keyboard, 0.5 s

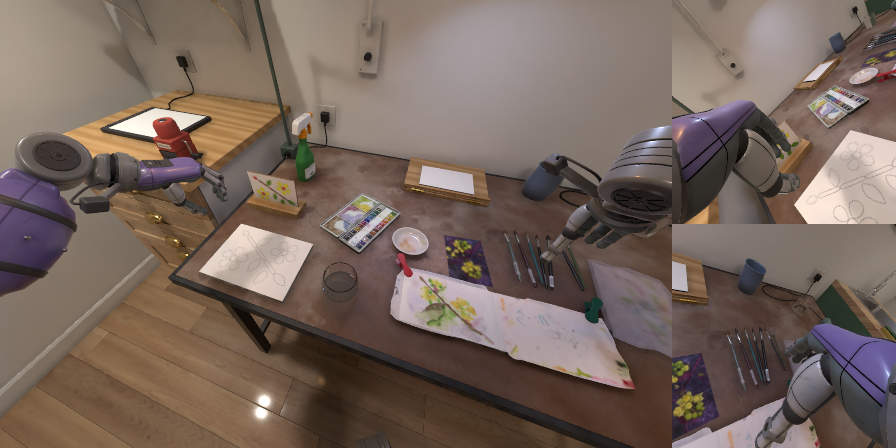R 419 330 262, 0 100 -1, 90 0 44, 96, tips 15 -12 123, 21 106 124, 4 106 125, -13 107 122. L -272 332 382, 20 96 20, -69 28 -67, 32, tips 15 -23 124, 21 -70 126, 4 -70 125, -13 -71 122. Base. Camera 522, 0 72 69, 100 0 0

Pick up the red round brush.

B 4 -54 6.6
